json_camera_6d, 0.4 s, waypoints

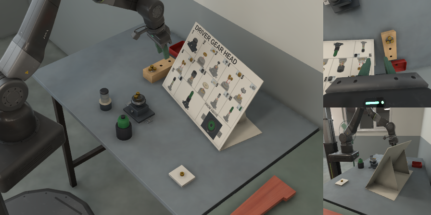R 6 -216 1853, 20 63 75, -53 -57 63, 38. Base. Camera 2022, 0 -74 -67
{"arm": {"position": [0.006, -0.216, 1.853], "rotation": [-0.824, 0.522, -0.221, -0.530, -0.573, 0.625], "gripper": 0.038}, "base": [0.000, 0.000, 0.000]}

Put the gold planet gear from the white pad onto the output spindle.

{"arm": {"position": [-0.017, -0.099, 1.744], "rotation": [-0.888, 0.410, -0.208, -0.435, -0.605, 0.667], "gripper": 0.038}, "base": [0.000, 0.000, 0.000]}
